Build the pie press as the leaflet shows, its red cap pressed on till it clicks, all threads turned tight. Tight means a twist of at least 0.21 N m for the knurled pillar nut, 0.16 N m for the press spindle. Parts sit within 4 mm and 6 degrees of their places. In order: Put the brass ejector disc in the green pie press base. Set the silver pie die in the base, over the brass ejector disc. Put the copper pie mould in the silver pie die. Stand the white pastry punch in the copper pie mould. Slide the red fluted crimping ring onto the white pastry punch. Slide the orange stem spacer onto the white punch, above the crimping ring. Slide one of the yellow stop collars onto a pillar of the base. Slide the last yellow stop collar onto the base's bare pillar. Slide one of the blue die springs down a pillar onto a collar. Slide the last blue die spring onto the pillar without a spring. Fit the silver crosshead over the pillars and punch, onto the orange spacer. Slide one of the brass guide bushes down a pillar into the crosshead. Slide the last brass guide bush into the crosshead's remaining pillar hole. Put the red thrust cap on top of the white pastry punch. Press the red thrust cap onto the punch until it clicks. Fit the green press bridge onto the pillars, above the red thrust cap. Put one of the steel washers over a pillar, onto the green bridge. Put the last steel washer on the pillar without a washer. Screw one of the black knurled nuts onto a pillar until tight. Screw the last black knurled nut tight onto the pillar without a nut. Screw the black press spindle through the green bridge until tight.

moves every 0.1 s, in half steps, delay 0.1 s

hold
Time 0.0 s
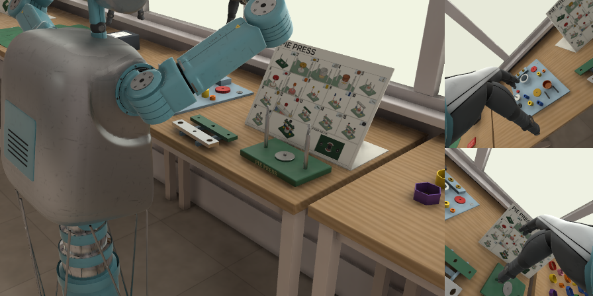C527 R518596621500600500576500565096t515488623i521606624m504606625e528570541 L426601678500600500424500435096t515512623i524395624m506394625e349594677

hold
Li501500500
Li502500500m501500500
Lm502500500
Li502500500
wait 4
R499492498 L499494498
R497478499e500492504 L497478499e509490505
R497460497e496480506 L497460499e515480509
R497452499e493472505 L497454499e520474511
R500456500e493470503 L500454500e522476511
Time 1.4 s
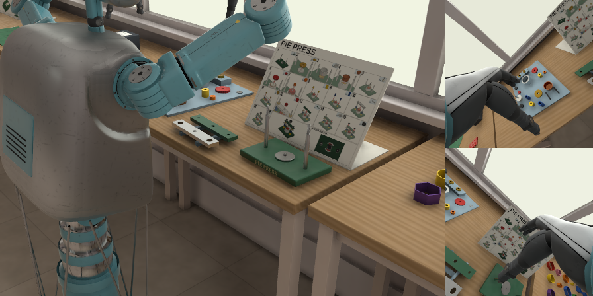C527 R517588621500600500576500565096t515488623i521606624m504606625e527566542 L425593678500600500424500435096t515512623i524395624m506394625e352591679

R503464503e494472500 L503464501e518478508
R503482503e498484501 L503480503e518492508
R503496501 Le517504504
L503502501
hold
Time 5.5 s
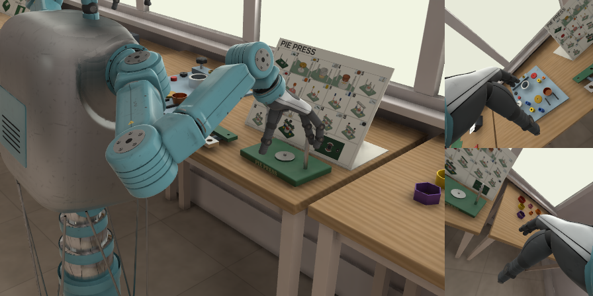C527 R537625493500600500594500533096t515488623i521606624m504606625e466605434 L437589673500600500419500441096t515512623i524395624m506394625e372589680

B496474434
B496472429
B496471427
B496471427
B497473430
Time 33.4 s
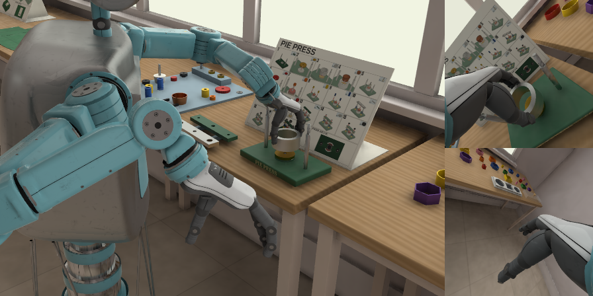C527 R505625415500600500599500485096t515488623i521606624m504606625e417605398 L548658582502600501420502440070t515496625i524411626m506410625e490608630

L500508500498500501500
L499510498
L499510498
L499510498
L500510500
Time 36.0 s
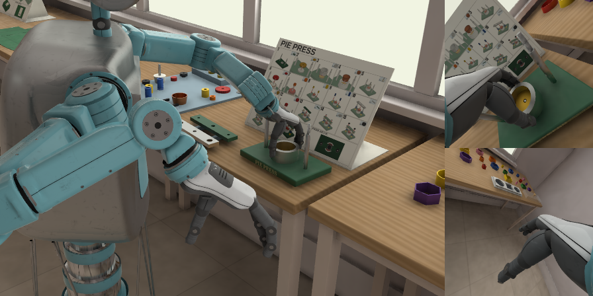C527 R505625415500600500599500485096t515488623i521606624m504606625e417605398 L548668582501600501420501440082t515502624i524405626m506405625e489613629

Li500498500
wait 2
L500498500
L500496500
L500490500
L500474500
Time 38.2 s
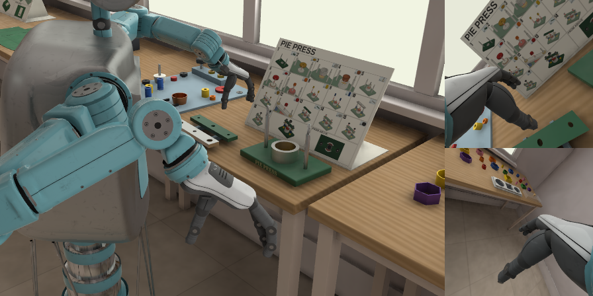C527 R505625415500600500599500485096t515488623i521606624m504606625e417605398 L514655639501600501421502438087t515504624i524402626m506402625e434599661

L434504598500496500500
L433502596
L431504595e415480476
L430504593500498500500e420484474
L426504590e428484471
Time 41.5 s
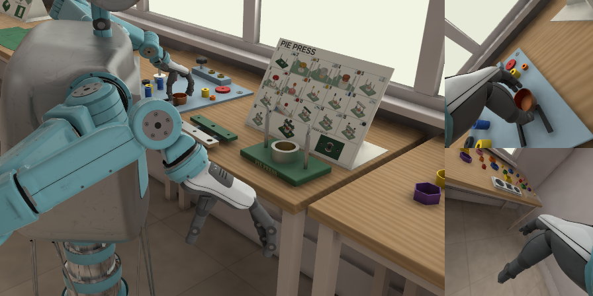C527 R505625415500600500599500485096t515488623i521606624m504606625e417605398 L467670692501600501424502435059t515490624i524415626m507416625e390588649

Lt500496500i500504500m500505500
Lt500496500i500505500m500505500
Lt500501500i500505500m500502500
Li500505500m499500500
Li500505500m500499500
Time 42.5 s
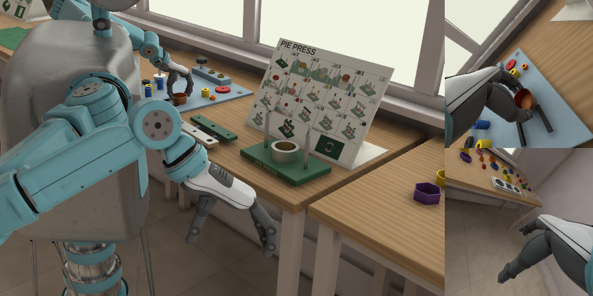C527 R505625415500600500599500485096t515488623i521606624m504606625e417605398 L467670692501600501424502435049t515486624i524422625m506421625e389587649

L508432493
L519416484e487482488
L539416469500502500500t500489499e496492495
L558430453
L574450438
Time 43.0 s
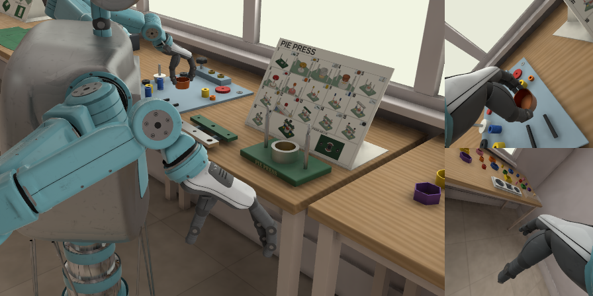C527 R505625415500600500599500485096t515488623i521606624m504606625e417605398 L471653689501600502424502435049t515486624i524423626m506422626e387583647

L583464432
L584478429500502500500
L585486427
L584488425
L583488423500502500500
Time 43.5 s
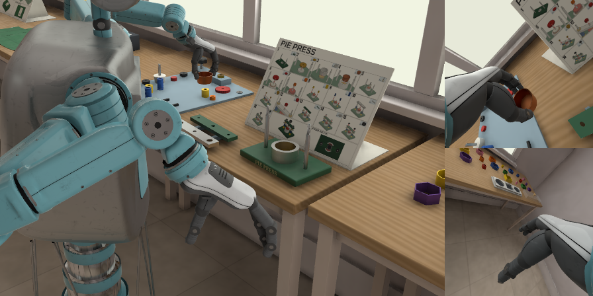C527 R505625415500600500599500485096t515488623i521606624m504606625e417605398 L494644669501600502423502436049t515486624i524423626m506422626e404588656

L583490421
L583490421498502501500
L580488420
L579488418500502500500
L577488417e617530496
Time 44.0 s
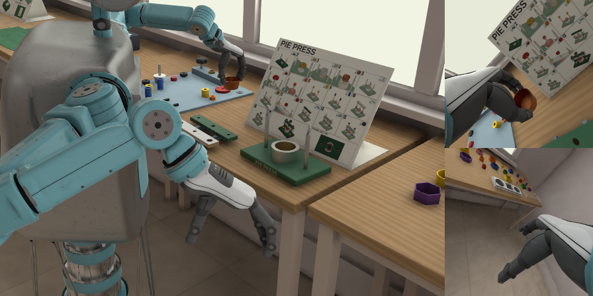C527 R505625415500600500599500485096t515488623i521606624m504606625e417605398 L515641648501600501422501437049t515486624i524423626m506422626e431597661

L576490415499502498500e617522485
L573488414e612516478
L571490413500502500500
L567488410
L563490405500504500500
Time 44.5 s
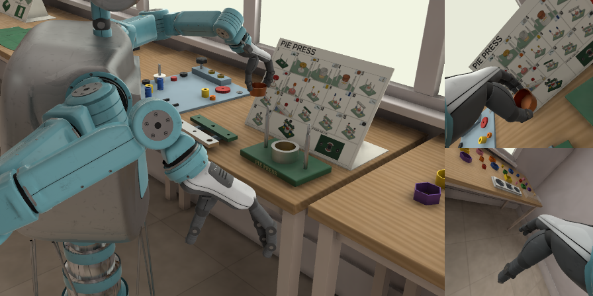C527 R505625415500600500599500485096t515488623i521606624m504606625e417605398 L533638627501600501422501438049t515486624i524423626m506422626e455601657

L557488401
L550492400
L542498397e583500434
L531506395e573500434
L514524402499502498500
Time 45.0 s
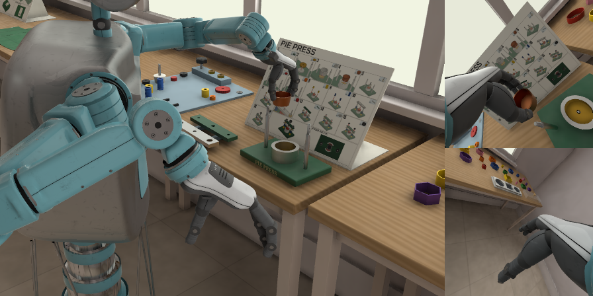C527 R505625415500600500599500485096t515488623i521606624m504606625e417605398 L548636598501600501421501439049t515486624i524423626m506422626e484603637

L502542415
L496560441500502500500
L493570466
L494566485
L498548494
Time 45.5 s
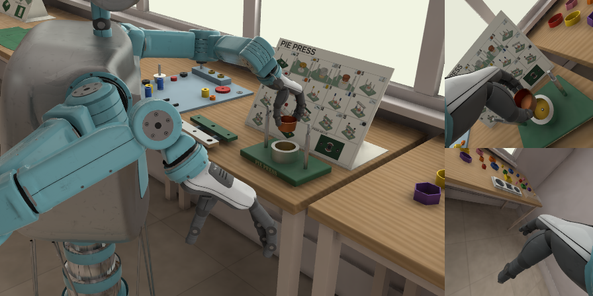C527 R505625415500600500599500485096t515488623i521606624m504606625e417605398 L548648582501600501420502440049t515486624i524423626m506422626e490610629

L500526500
hold
hold
hold
L500502500
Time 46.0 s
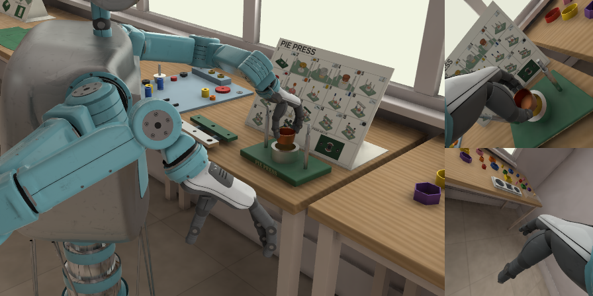C527 R505625415500600500599500485096t515488623i521606624m504606625e417605398 L548654582501600501420502440049t515486624i524423626m506422626e489613629

L502506499
L503510501501498502500
L503512501e503498497
L502512499t499489499i500505499
L500510500
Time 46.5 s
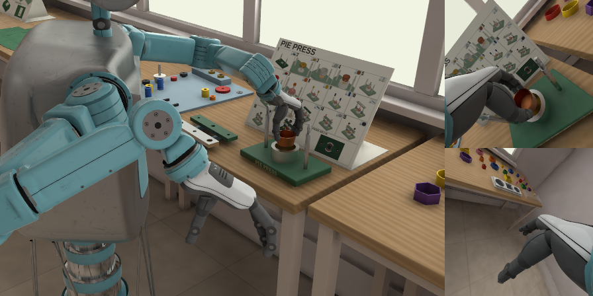C527 R505625415500600500599500485096t515488623i521606624m504606625e417605398 L548657582501600501420501440049t515486624i524423626m506422626e489614629

L500512500
L501512502
L500512500
L500510500
L500510500
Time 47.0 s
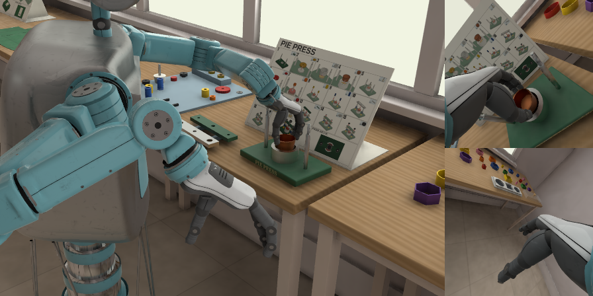C527 R505625415500600500599500485096t515488623i521606624m504606625e417605398 L548660582501600501420501440049t514486624i524423625m506422626e489615628

L500512500
L500512500
L500510500
Lt502489499
hold
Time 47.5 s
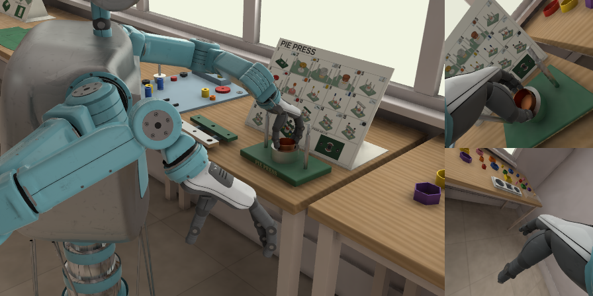C527 R505625415500600500599500485096t515488623i521606624m504606625e417605398 L548662582501600501420501440049t514486624i524423625m506422626e489616628

hold
Lt500493499i499503499m500504499
Lt499499500i500501500m500501500
Lt499501500i500499500m500499500
Lt499501500i500498500m500498500
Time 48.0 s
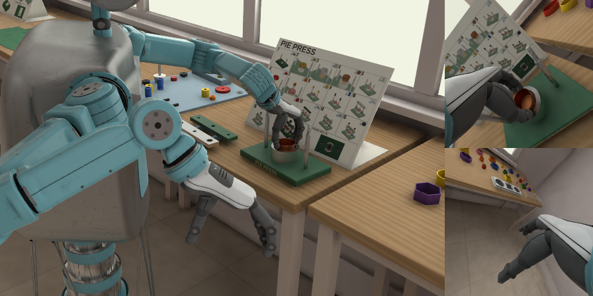C527 R505625415500600500599500485096t515488623i521606624m504606625e417605398 L548663582501600501420501440051t514488624i524423625m506422626e489616628

Lt500501500i500498500m500497500
Lt500502500i500497500m500497500
Lt500507500i500492500m500493500
Lt501505500
hold
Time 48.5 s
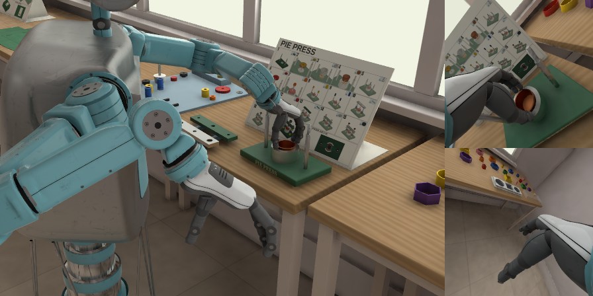C527 R505625415500600500599500485096t515488623i521606624m504606625e417605398 L548662582501600501420501440063t514493625i524415625m506415626e489616628

hold
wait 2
L500498500
L500496500
L500488500
L499472503
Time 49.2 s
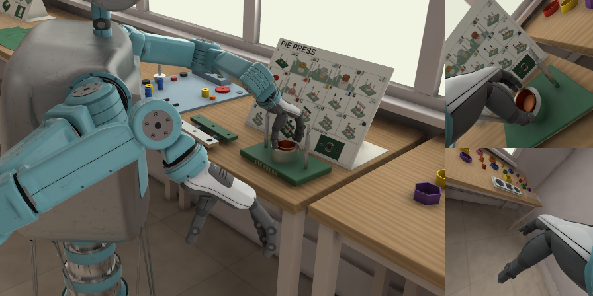C527 R505625415500600500599500485096t515488623i521606624m504606625e417605398 L548661582501600501420501440065t515494624i524414625m506413626e489616628

L494456511500498500500
L482444529
L466444550500496500500e471468546
L451456571500494500500e453470560
L444470585500492500500
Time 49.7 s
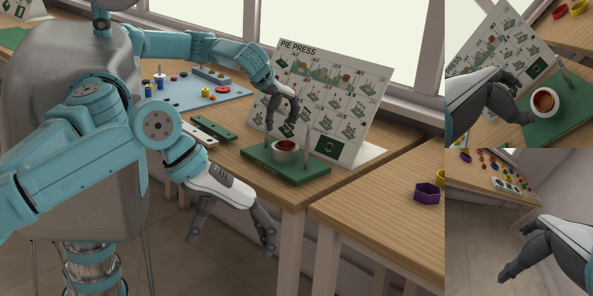C527 R505625415500600500599500485096t515488623i521606624m504606625e417605398 L543650590501600501422502438065t515494624i524414625m506413626e486611634

L440482591500492500500
L437492595502490499500
L437496595503490501500
L439496594501490502500
L439496594500490500500
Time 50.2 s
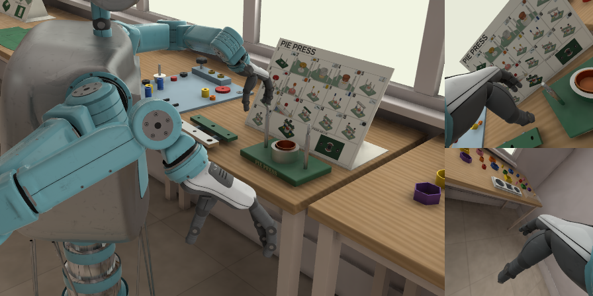C527 R505625415500600500599500485096t515488623i521606624m504606625e417605398 L527646614502600502427502432065t515494624i524414625m506413626e465607652

L439496594502490499500
L436498593502490499500
L439496594502490499500
L439496594502490499500
L439496594500488500500
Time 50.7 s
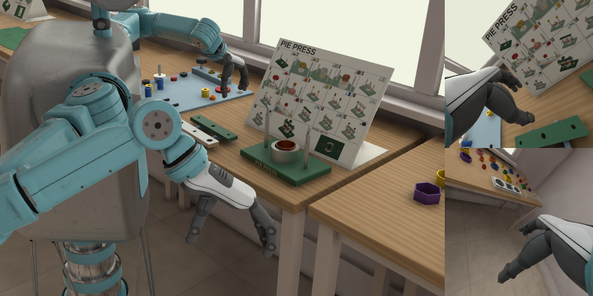C527 R505625415500600500599500485096t515488623i521606624m504606625e417605398 L511645639502600503434504425065t515494624i524414625m506413626e436599661

L437496595500488500500
L437496595502488499500e403466483
L439498594502490499500e409472478
L439496594502490499500e425474474
L439496594502488499500e431478474
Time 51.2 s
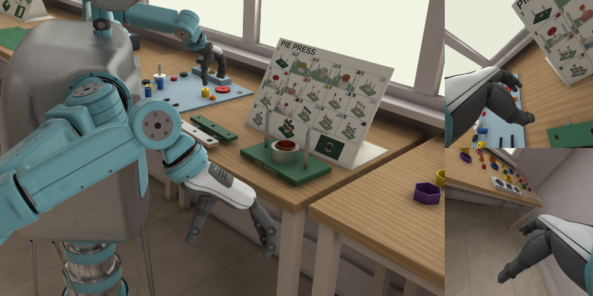C527 R505625415500600500599500485096t515488623i521606624m504606625e417605398 L493644667503600504442505419065t515494624i524414625m506413626e405588657

L439498594502488499500
L439496594502488499500
L439496594502490499500
L437496595502490499500
L437496595502490499500
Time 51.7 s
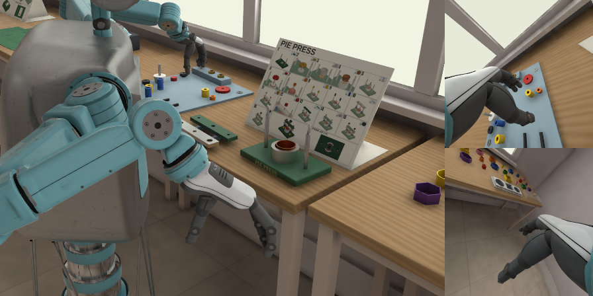C527 R505625415500600500599500485096t515488623i521606624m504606625e417605398 L477643692503600506450506413065t515494624i524414625m506413626e393583651

L439496594502490499500
L439496594502490499500e489502494
L439496594502490499500e495506498
L439496594502490499500e501506502
L439498594502490499500e509508507
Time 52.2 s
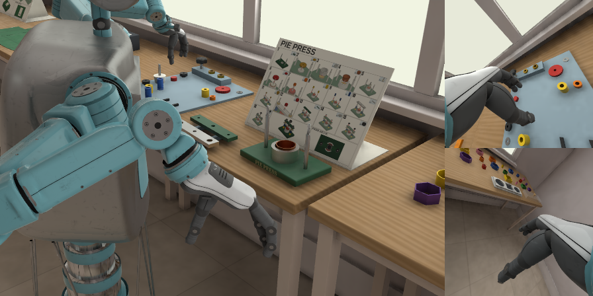C527 R505625415500600500599500485096t515488623i521606624m504606625e417605398 L463642714503600506458507410065t515494624i524414625m506413626e390583649

L439502594502490499500
L438510592502490499500
L443520588503492501500
L453536575503494501500
L464546555502496499500
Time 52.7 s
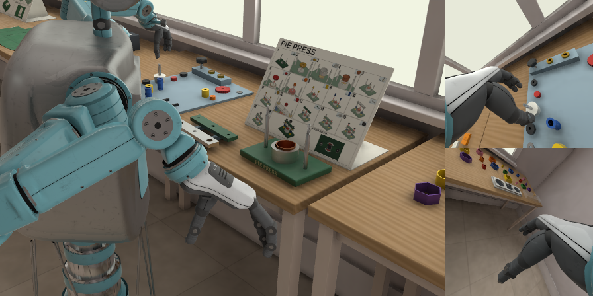C527 R505625415500600500599500485096t515488623i521606624m504606625e417605398 L446646740503600507465508407065t515494624i524414625m506413626e397588654

L480544530502496499500
L490534513
L497518503
hold
hold
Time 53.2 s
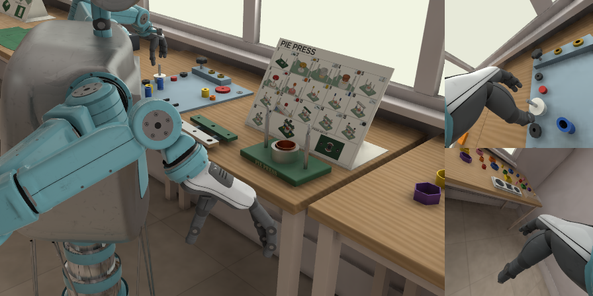C527 R505625415500600500599500485096t515488623i521606624m504606625e417605398 L443653744503600508467509406065t515494624i524414625m506413626e401591655

hold
L501506502t500495500i500505500m500505500
L501514502t500489500i500511500m500510500
L503516501t500488500i500513500m500512500
L503516501t500489500i500512500m500513500
L501516502501502502500t500490500i500505500m500506500
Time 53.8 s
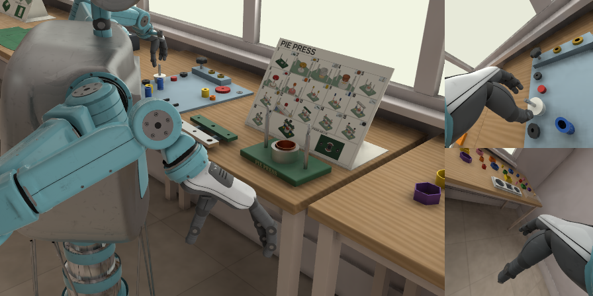C527 R505625415500600500599500485096t515488623i521606624m504606625e417605398 L443656744503600508467509406048t515485625i524423625m506422626e401592656

L501516502t500492500i500505500m500506500
L501516502500500500500t500497500
L501516502i500501500m500502499
L501516502t500495499i499503500m500504499
L501516502t500498499i500501500m500502499
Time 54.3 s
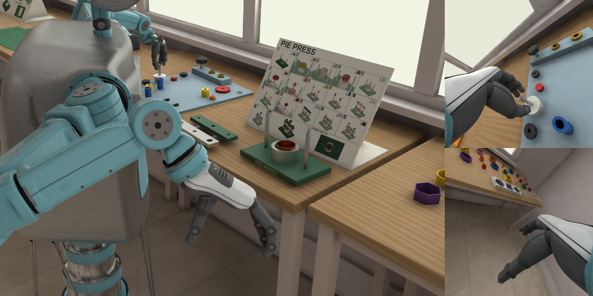C527 R505625415500600500599500485096t515488623i521606624m504606625e417605398 L444660745503600508466509406031t515476625i524430625m506431625e404593657

L501516502t500494499i499503500m500503500
L501516502t500501500i500499500m500499500
L501516502i500499500
L501514502i500499500
L500514500
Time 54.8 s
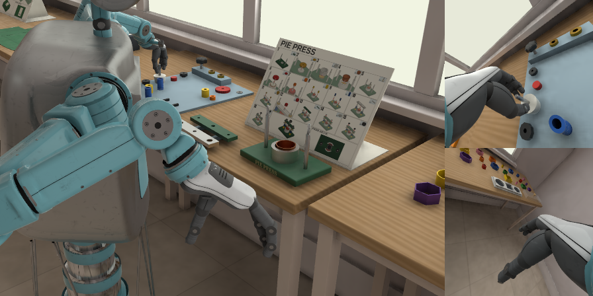C527 R505625415500600500599500485096t515488623i521606624m504606625e417605398 L444664745503600508466509406026t515473624i524432625m506432625e405594657

L500514500
L500510500
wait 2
Lt500498500i500502500m500502500
Lt500496500i500505500m500504500
hold
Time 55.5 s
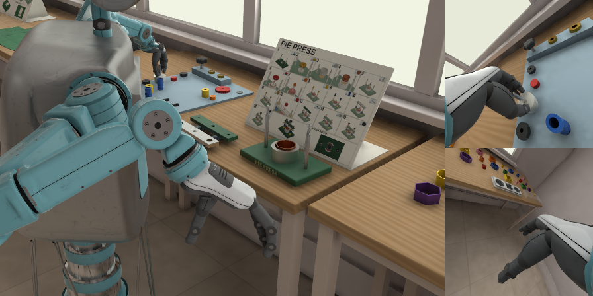C527 R505625415500600500599500485096t515488623i521606624m504606625e417605398 L444667745503600508466509406026t515474624i523432625m506433625e406595658

Lt500497500i500505500m500504500
Lt500497500i500505500m500504500
Lt500497500i500505500m500504500
Lt500497500i500505500m500504500
Lt500497500i500505500m500504500
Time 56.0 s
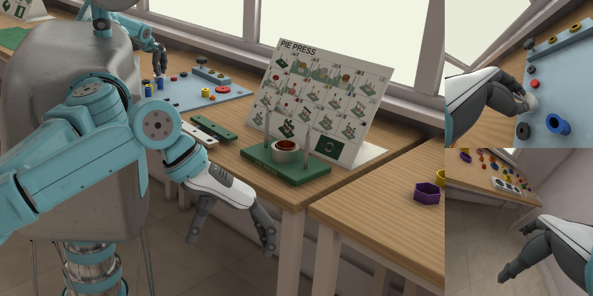C527 R505625415500600500599500485096t515488623i521606624m504606625e417605398 L444667746503600508466509406014t515469624i524440625m506439625e406595658

Lt500497500i500505500m500504500
Lt500497500i500505500m500504500
Lt500497500i500505500m500504500
Lt500496500i500505500m500504500
Lt499500500m500505500
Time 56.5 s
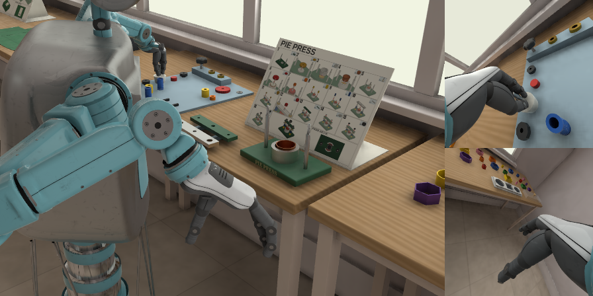C527 R505625415500600500599500485096t515488623i521606624m504606625e417605398 L444667745503600508466509406005t516465624i524446626m506444625e406595658

Lt500499500i500502499m500501500
Lt500495498i499503498m500501498
Lt501490497i499503498m500502498
L500498500
L504482498t501493498i499503499
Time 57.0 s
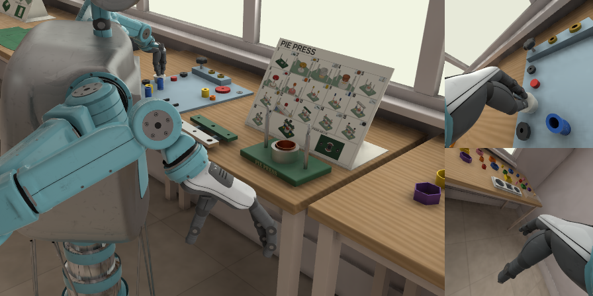C527 R505625415500600500599500485096t515488623i521606624m504606625e417605398 L444667746503600508466509406001t515463624i524449625m507445625e406595658

L508464493t500496499
L524454473500502500500
L543450452t501495499e464476485
L562458434500504500500t501494498e468476485
L572468423500504500500t501492498m499504498e475478486
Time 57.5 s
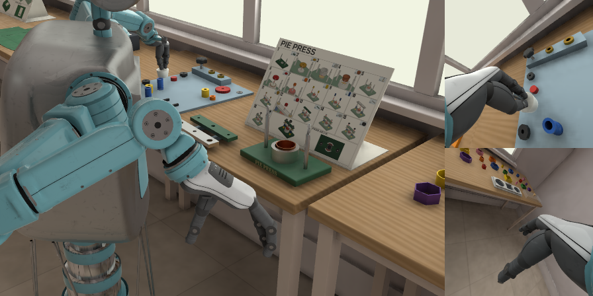C527 R505625415500600500599500485096t515488623i521606624m504606625e417605398 L449658740502600508465509407002t515464624i524449625m507445625e401591656

L576480415500504500500
L576486415499504498500i499504499
L576488415497506499500
L578490415497506499500
L577490413500506500500
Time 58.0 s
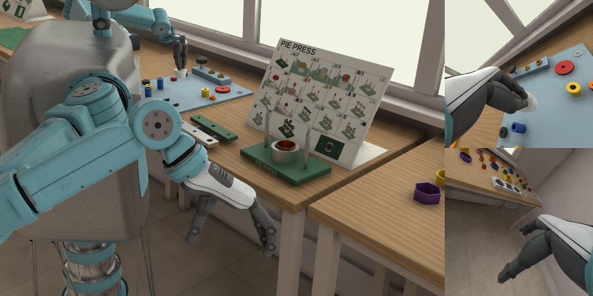C527 R505625415500600500599500485096t515488623i521606624m504606625e417605398 L470652716503600508461509408000t516463624i524449625m506446625e398587654

L574490412500506500500
L572488412498506501500
L573490414498506501500e532518515
L573490414500506500500
L574488412500506500500
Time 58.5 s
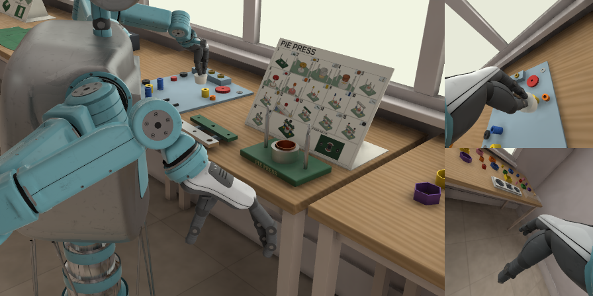C527 R505625415500600500599500485096t515488623i521606624m504606625e417605398 L489650693503600508456509410000t515463624i524450625m506446625e406590657

L572488411498506501500
L572490411498506501500
L569490409500506500500
L569490409500506500500
L568488408500506500500
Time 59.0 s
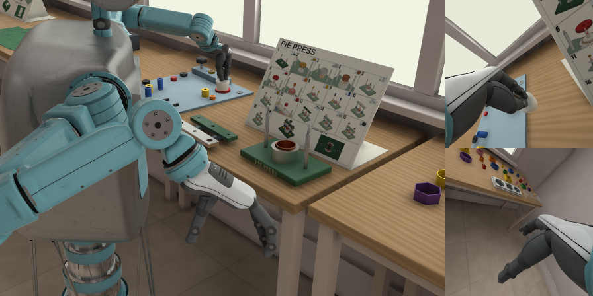C527 R505625415500600500599500485096t515488623i521606624m504606625e417605398 L506647672504600508452509413000t516463624i524450625m506446625e420594661

L566488408500506500500
L566488407500506500500
L564490407498506501500e598516486
L563488405498506501500
L561488404500506500500
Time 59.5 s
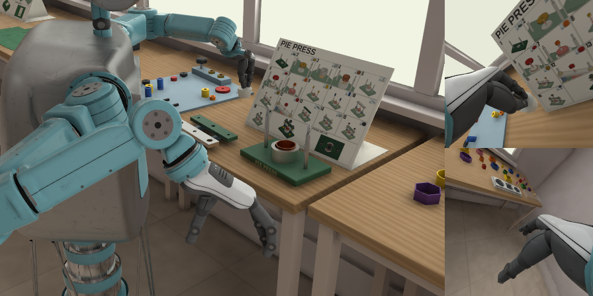C527 R505625415500600500599500485096t515488623i521606624m504606625e417605398 L524644647504600508448509415000t516463624i524450625m506446625e445601660

L557490401500506500500
L557490401499506498500
L555488400499506498500e591504448
L549488398500506500500e589496442
L543490394500506500500e585478438
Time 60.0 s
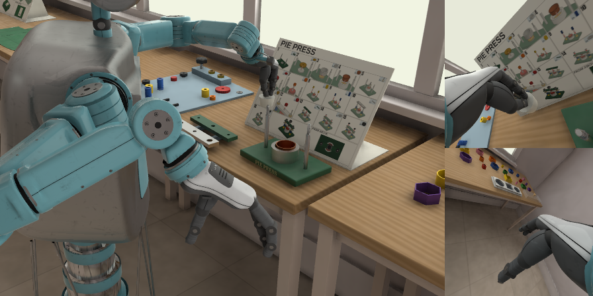C527 R505625415500600500599500485096t515488623i521606624m504606625e417605398 L540641618505600507443509418000t516463624i524450625m506446625e475603646

L538492392500506500500e579462434
L531498390e571452430
L521508392499504498500e560454430
L510524407499504498500e547464436
L501538428500504500500e535476447
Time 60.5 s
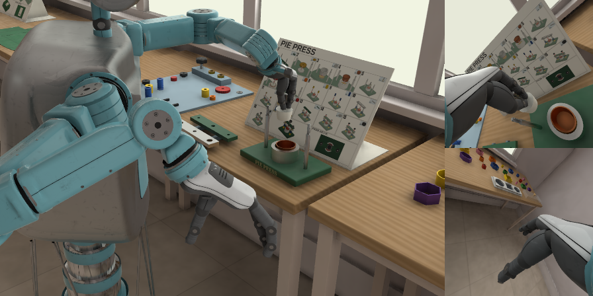C527 R505625415500600500599500485096t515488623i521606624m504606625e417605398 L548641592505600507440509421000t516463624i524450625m506446625e491594631

L495544457t500492497m500505498e520488468
L496538480e510500483
L498522494
hold
L500500500
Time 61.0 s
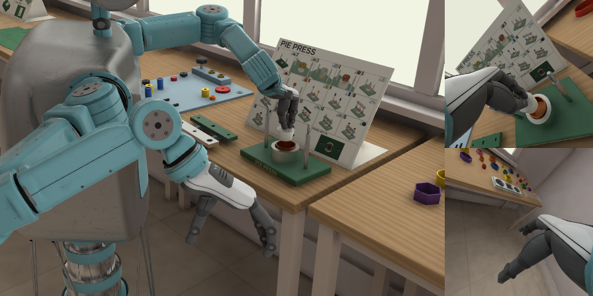C527 R505625415500600500599500485096t515488623i521606624m504606625e417605398 L547650582506600507439509422000t515463624i524450625m506446625e496592622

hold
L500500500
L502504499499500498500
L501508497501500497500
L501510497500500496500
L501512497
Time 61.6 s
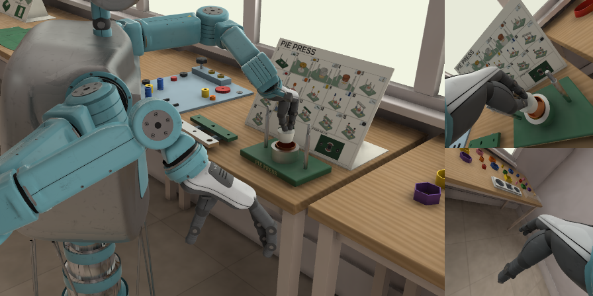C527 R505625415500600500599500485096t515488623i521606624m504606625e417605398 L548651581507599507439510422000t515463624i524450625m506446625e496593622

L500512500
L500512500502500499500
L500510500
L500510500
L500510500
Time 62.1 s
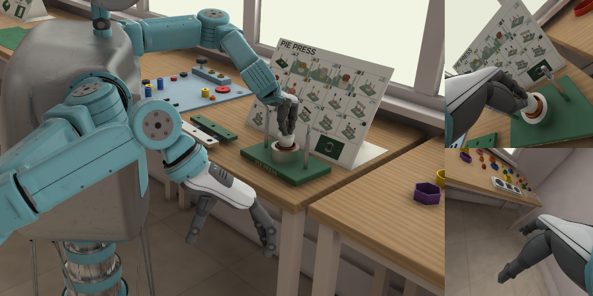C527 R505625415500600500599500485096t515488623i521606624m504606625e417605398 L548654581508599508439511422000t515463624i524450625m506446625e496595622

L500512500
L500512500
L499512498
L499512498
L500512500
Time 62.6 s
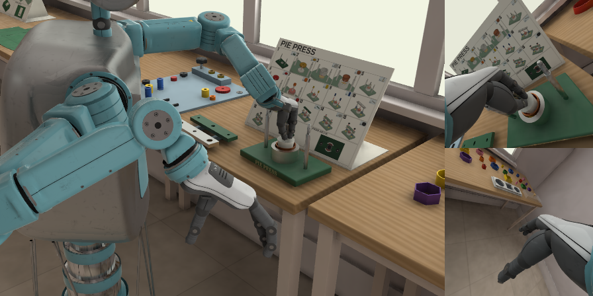C527 R505625415500600500599500485096t515488623i521606624m504606625e417605398 L548657581508599508439511422000t515463624i524450625m506446625e496597621

L501510502
L500510500
L500510500
hold
hold
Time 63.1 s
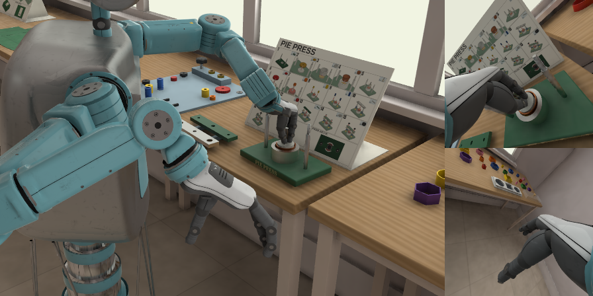C527 R505625415500600500599500485096t515488623i521606624m504606625e417605398 L548660581508599508439511422000t515463624i524450625m506446625e496598621

Lt500493498
Lt500497499i500501499m500502499
Lt500501500i500499500m500499500
Lt500501500
Lt500502500i500498500m500498500
Lt500502500i500497500m500498500
Lt500504500i500496500m500496500
Lt500511500i501484500m500489500
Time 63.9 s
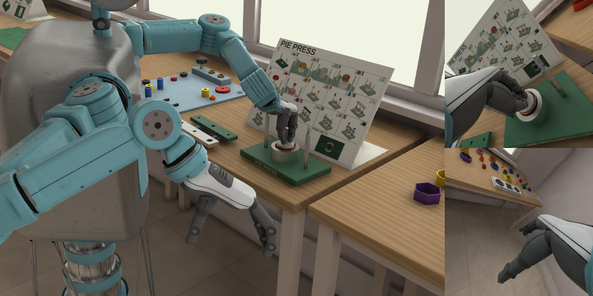C527 R505625415500600500599500485096t515488623i521606624m504606625e417605398 L548660581508599508439511422005t515465624i524447625m506443625e496598621

Lt500519500i500481500m500485500
Lt500527499i500479500m500482500
Lt500531498i499481500m500482500
Lt500524499i500482500m500482500
Lt500509500i500487500
